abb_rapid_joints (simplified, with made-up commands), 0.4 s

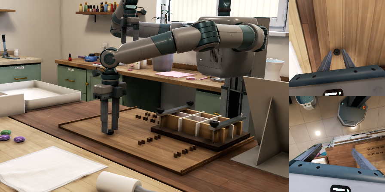R joints 91 46 -60 123 -71 115 -98, 468 -232 273, 0 0 -100, 0 100 0, 128. L joints 95 26 -114 56 -74 74 -37, 779 274 35, 0 0 -100, -90 -43 0, 42. Torso joints 705. Base. Camera 1249 1432 425, -46 -87 -21, -89 46 3
T_ROB_R: MoveAbsJ [91.0,45.6,-59.8,123.2,-71.4,115.0,-98.0], v10, fine, tool0;
T_ROB_R: g_MoveTo 128.0;
T_ROB_L: MoveAbsJ [94.6,25.7,-113.9,56.3,-73.9,73.9,-37.1], v10, fine, tool0;
T_ROB_L: g_MoveTo 41.8;
Set_torso [705.2];
Set_base [0.0,0.0,0.0];

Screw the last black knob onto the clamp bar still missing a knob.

T_ROB_L: MoveAbsJ [93.7,25.5,-114.0,55.9,-74.2,73.1,-37.2], v30, fine, tool0;
